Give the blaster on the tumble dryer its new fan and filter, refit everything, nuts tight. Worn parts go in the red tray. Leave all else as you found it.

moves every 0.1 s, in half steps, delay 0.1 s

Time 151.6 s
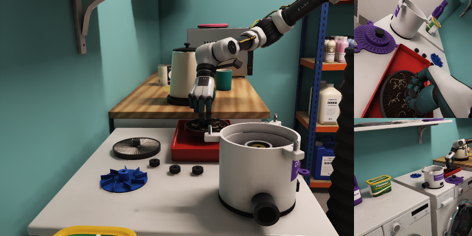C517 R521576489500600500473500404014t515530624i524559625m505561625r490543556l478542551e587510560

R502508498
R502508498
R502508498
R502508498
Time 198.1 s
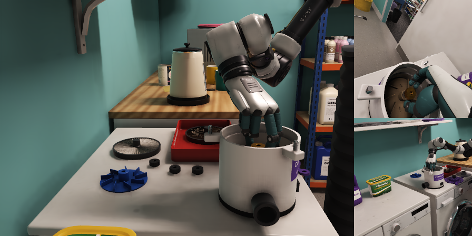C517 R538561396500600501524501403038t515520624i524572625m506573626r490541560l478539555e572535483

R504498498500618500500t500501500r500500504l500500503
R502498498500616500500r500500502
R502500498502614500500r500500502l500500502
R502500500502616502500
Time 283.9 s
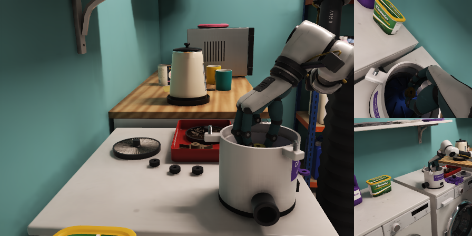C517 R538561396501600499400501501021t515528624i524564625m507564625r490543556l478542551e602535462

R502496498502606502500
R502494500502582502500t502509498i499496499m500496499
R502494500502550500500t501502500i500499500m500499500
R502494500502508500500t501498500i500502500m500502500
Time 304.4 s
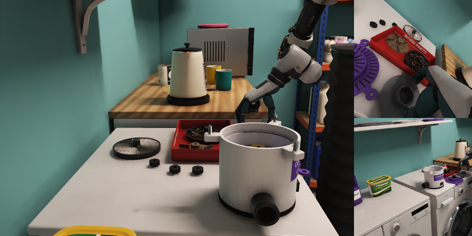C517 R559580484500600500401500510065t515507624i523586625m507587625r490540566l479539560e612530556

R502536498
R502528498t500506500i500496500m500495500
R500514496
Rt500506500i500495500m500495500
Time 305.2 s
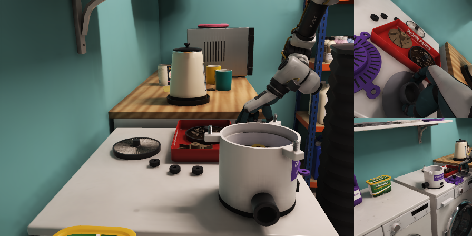C517 R559586484500600500401500510050t515514624i523578626m507579625r490540566l479539560e615531555

Rt501508499i500497499m500497499r500500499l500500499
Rt501517498i500494499m500494499r500500497l501500497
Rt501521497i499491499m500491498
Rr500500497l501501497
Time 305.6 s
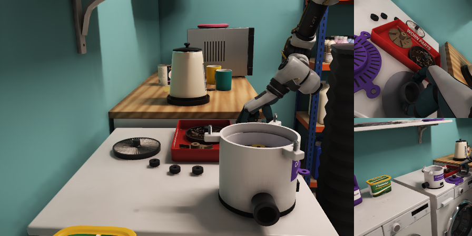C517 R559586484500600500401500510048t515516624i524578625m506579625r490540563l479539557e615531555

Rt501520496i499488498m500489497r500500497
Rl500500498
Rr500500497l500500498
R500490496
R500474496t501521496i499489499m499489498r500501497l500501498
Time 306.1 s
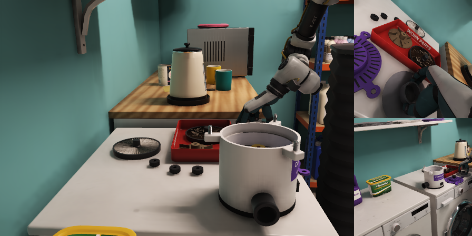C517 R559586484500600500401500510047t515516624i524578625m507578625r490540559l479540554e614531555

R503450490
R504424478
R506406458500498500500r499501499l500501498
R508400437500494500500
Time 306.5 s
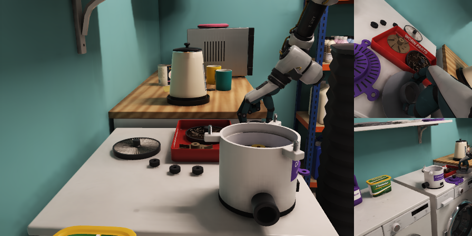C517 R559573480500600500400500510047t515516624i524577626m506578625r490541557l478541552e612532553

R510406419500486500500
R509416406500476500500r500502499
R505428406500466500500
R502442418500460502500
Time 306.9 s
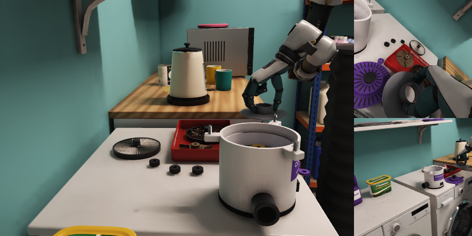C517 R560557464500600500400500496047t515516624i524577626m506578625r490543556l478541551e615544530

R501456432500458502500
R500464440500456500500
R500468442500456500500
R498468440500456500500
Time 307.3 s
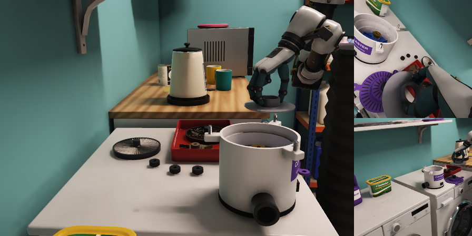C517 R560550452500600500405500468047t515516624i524577626m506578625r490543556l478541551e610547520

R495464429500460500500
R491458413500464500500
R486456398500472500500
R481456388500484500500
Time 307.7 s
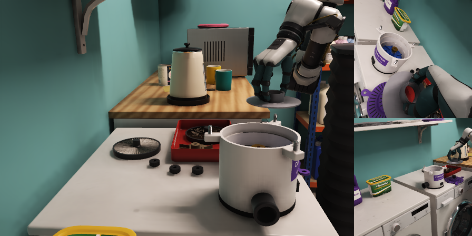C517 R558543437500600500416500446047t515516624i524577626m506578625r490543556l478541551e604547503

R475458385500494500500
R467460384
R459466387
R451474391
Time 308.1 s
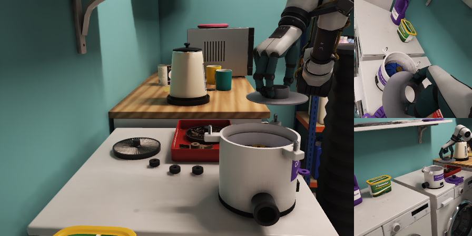C517 R551536415500600501417501444047t515516624i524577626m506578625r490543556l478541551e601542477

R446484400
R442498414
R450514437
R466530462
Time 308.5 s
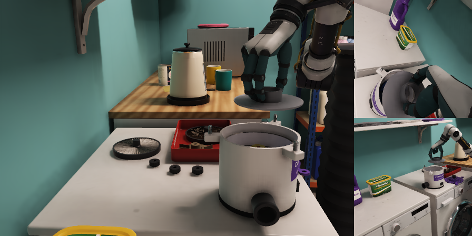C517 R540536397501600501417501444047t515516624i524577626m506578625r490543556l478541551e594534465

R483538484
R496538498498500502500
R502526502
hold
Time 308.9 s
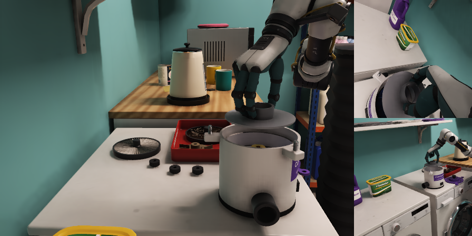C517 R538543395500600500417500444047t515516624i524577626m506578625r490543556l478541551e594536467

hold
R502496500
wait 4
R504494504
Ri498489498m501490497
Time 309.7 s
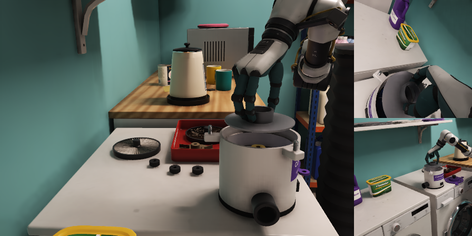C517 R537543395500600500417500444047t515516624i524577626m506578625r490543556l478541551e594536468

R504496504
R504496502
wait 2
R504506500
R504522500
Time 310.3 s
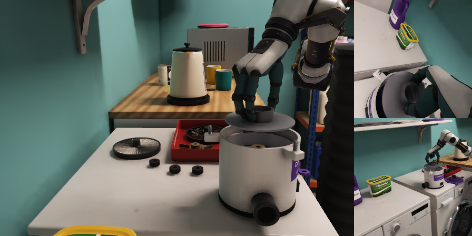C517 R538543396500600500417500444047t515516624i523577625m507578625r490543556l478541551e594536468

R504540500
R504548500
R504544500
R504534500
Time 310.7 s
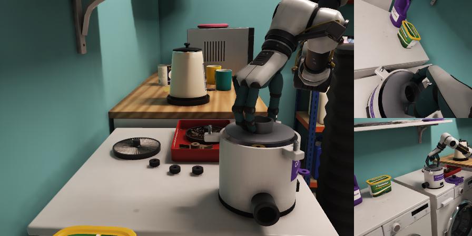C517 R538551396500600500417500444047t515516624i523577625m507578625r490543556l478541551e596538471

R502526502
R502520502
R502514502
hold
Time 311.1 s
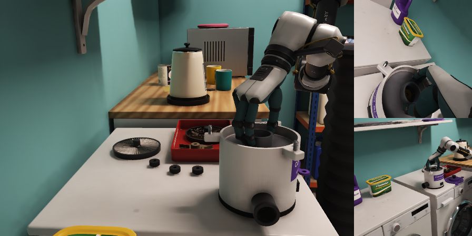C517 R538557396500600500417500444047t515516624i523577625m507578625r490543556l478541551e597539473

hold
hold
R504498500
R504502500
R502506500
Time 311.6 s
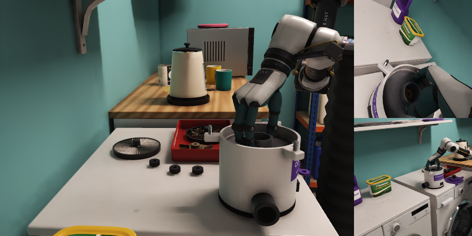C517 R538558396500600500417500444047t515516624i523577625m507578625r490543556l478541551e597539473

R502508502
R502508502
R502508500
R502508500
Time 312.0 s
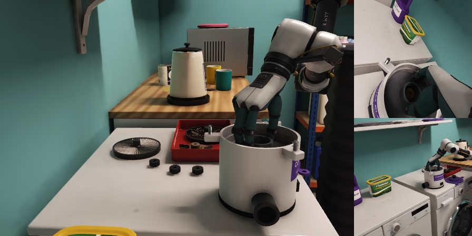C517 R538560396500600500417500444047t515516624i523577625m507578625r490543556l478541551e597540474

R504508500
R504508502
R502508500
R502506500
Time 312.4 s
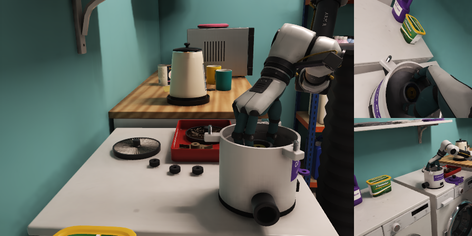C517 R538562396500600500417500444047t515516624i523577625m507578625r490543556l478541551e598540474

R502504500
hold
R502496500500500500500
hold
hold
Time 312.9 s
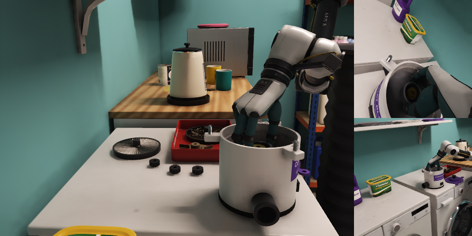C517 R538563395500600500417500444047t515516624i523577625m507578625r490543556l478541551e598540474

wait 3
R504498502t502519497i499490499m500491499
Rt501509499i499496499m500496499
Rt500499500i500501500m500501500
Rt500497500i500502500m500502500
Rt500496500i500504500m500504500
Rt500492500i500509500m500509500r500499502l500499502
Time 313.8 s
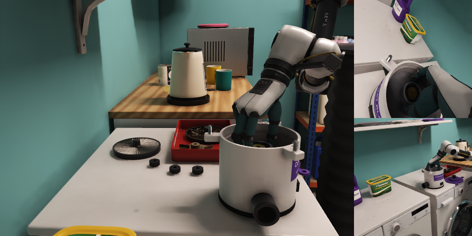C517 R538563396500600500417500444052t515513624i524580625m507580625r490543556l478541551e598540474

Ri500507500m500507500r500500504l500498505
Rt500496500m500503500r500499503l500499504
Rr500498506l501498503
R502488500l501499504
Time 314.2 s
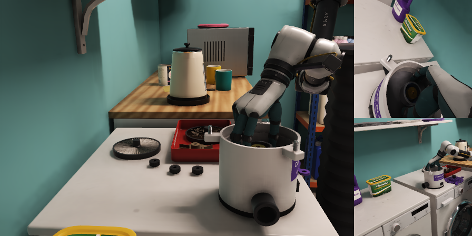C517 R538563396500600500417500444066t515506624i524587625m507587625r490542560l478540555e598540474

R502472500r500500503l501500504
R502450500t500512500i500488500m499488500r500500503
R502426500
R495420506t500511500i500489500m500489500l500500501
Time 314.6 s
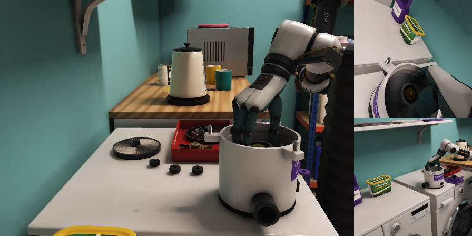C517 R538557395500600500417500444053t515512625i524580626m506580625r490541565l479539559e596539472

R483428514t500503500i500495500
R461446528t500502500i500497500
R437462544t500499500i500499500
R418476558t501505499i500497499m500497499r500500499l500500499
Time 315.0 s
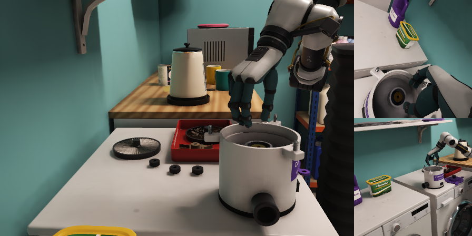C517 R533545399500600500417499444039t515519625i524573626m507573625r490540566l479539560e587536473

R409488567t500503500i500499500m500499500r500499500l501500500
R406498573t500507499i500497499m500497499r500500499l500500499
R410506576t500500501i500501500m500501500r500500501l500500501
R412510574500502500500t500499500
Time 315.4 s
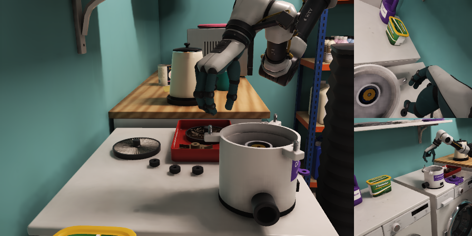C517 R515544412500600500417500444032t515524624i524570625m507570625r490540565l479539559e569530491

R414514576500504500500m500502501
R416518578500510500500
R418522580500514500500
R420524580500514500500
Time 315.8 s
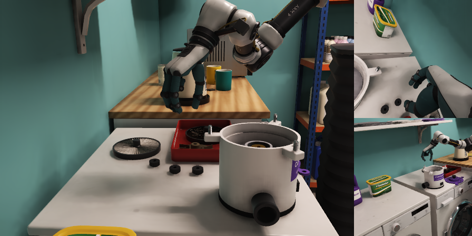C517 R498547426500600500415500447036t515522624i524572625m507572625r490540566l478539560e557520509

R422526581500510502500
R425530583
R429532585
R433534586
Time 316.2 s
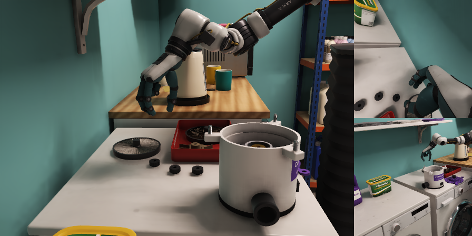C517 R483554442500600500412500452036t515522624i524572625m507573626r490540566l478539560e550508523

R435538588
R441542587
R450542583
R463540571
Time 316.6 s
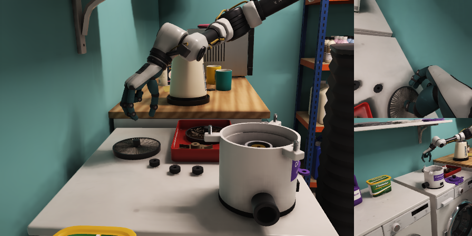C517 R471562459500600500412500452036t515522624i524572625m507573626r490540566l478539560e548500529

R479536550
R491534529
R499530512
R502522502
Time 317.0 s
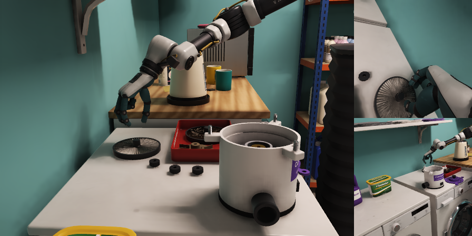C517 R466569468500600500412500452036t515522624i524572625m507573626r490540566l478539560e549502530

hold
hold
hold
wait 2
R504496498
